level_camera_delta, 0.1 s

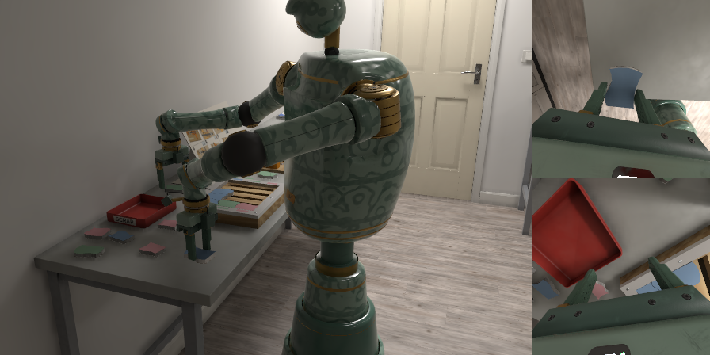R -330 601 1679, 0 100 1, 69 -1 72, 91. L -184 627 1206, 0 100 0, 54 0 84, 49. Base. Camera 708, 0 33 94, 100 1 0

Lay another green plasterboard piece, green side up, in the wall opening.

R493499560501536501500 L492488485500529499490 B500500500
